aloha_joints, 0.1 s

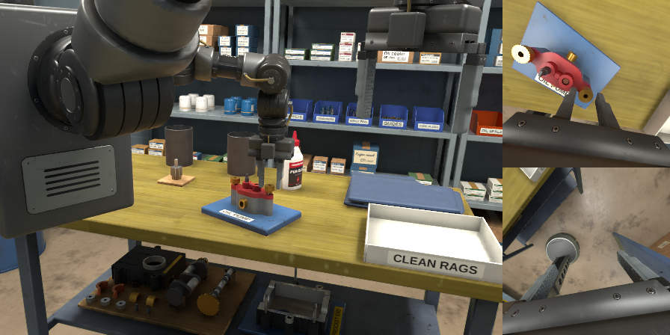R joints 5 135 7 122 -72 43 130, 329 -481 1348, 0 0 -100, 0 -100 0, 110. L joints 94 -13 -107 39 -81 16 172, 619 -4 1078, 0 0 -100, 48 -88 0, 36. Torso joints 888. Camera -160 -701 1422, 68 67 -28, 71 -71 3
[1.634, -0.232, -1.869, 0.682, -1.413, 0.280, 3.001, 0.33, 0.080, 2.350, 0.124, 2.121, -1.258, 0.755, 2.265, 1.00, 0.888]

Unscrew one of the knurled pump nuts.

[1.634, -0.236, -1.874, 0.673, -1.414, 0.288, 2.991, 0.37, 0.078, 2.350, 0.126, 2.121, -1.257, 0.755, 2.267, 1.00, 0.888]
